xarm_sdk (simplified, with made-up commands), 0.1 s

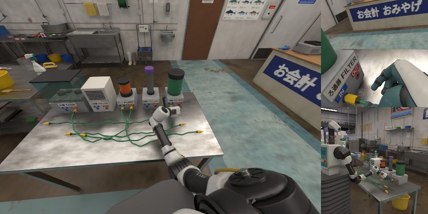R 574 -366 82, 70 -25 -67, -33 -94 0, 13, tips 15 27 124, 15 66 125, 6 44 74, -10 40 66, -21 39 59. Base. Head -24 42. Camera 84 -37 659, 66 -30 -69, -41 -91 1
arm.set_servo_cartesian([574.2, -366.2, 82.2, 180.0, -47.9, -19.5])
arm.set_gripper_position(112)
arm.move_thumb(14.9, 27.3, 124.3)
arm.move_index(15.1, 66.1, 125.1)
arm.move_middle(6.4, 43.9, 74.2)
arm.move_ring(-9.9, 40.4, 65.7)
arm.move_little(-20.9, 39.0, 59.3)
base.move(0.0, 0.0, 0.0)
head.move(-24.0, 42.0)

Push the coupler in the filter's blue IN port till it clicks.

arm.set_servo_cartesian([583.9, -368.9, 56.5, 180.0, -47.8, -19.6])
arm.set_gripper_position(131)
arm.move_thumb(14.9, 25.8, 124.6)
arm.move_index(14.7, 67.1, 125.2)
arm.move_middle(6.6, 44.0, 73.5)
arm.move_ring(-9.9, 40.5, 65.1)
arm.move_little(-20.6, 39.0, 59.5)
base.move(0.1, 0.1, 0.0)
head.move(-23.9, 42.0)
